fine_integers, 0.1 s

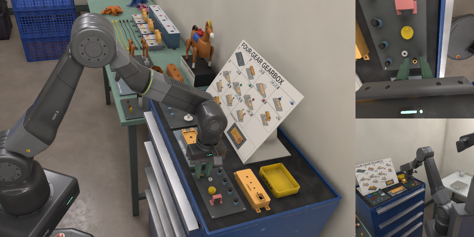R 582 216 24, 0 0 -100, -82 -57 0, 23. Base. Camera 658 -455 771, -20 76 -62, 95 29 6
58172,21554,2385,27850,-14522,30,2286,0,0,0

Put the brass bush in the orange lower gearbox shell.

58164,21546,2360,27851,-14525,30,0,-7,-6,1
